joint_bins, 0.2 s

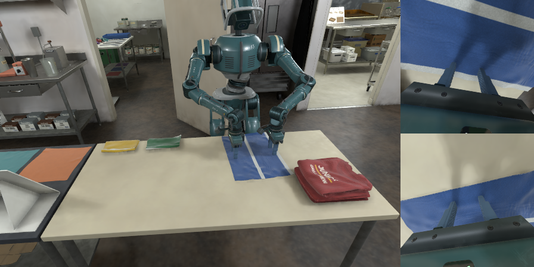R joints 70 16 -88 62 74 -78 -46, 546 -90 817, 1 0 -100, -100 -7 -1, 51. L joints 66 20 -82 68 70 -81 -39, 533 111 817, -1 0 -100, -100 -5 1, 51. Torso joints 422. Base. Camera 1465 -256 1524, -85 0 -53, 3 100 -5

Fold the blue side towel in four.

128 128 128 128 128 128 128 118 128 128 128 127 128 128 128 118 128 128 128 128
